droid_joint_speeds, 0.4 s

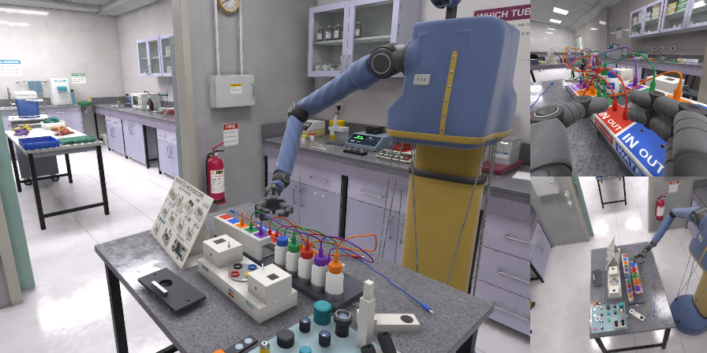R joints -11 65 -38 95 21 36 143, 610 -429 130, 74 68 -5, 67 -74 -4, 28, tips 0 -26 159, 15 25 160, -15 24 160. Torso joints 919. Base. Camera 1669 498 690, -71 -65 -27, -68 74 -1

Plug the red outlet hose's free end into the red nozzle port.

[0.38, 0.24, -0.26, -0.10, -0.59, 0.68, -0.22, 0.82, 0.000, 0.000, 0.000, 0.000, 0.000, 0.000, 0.000, 0.000, 0.000, 0.000, 0.000, 0.000, 0.000]
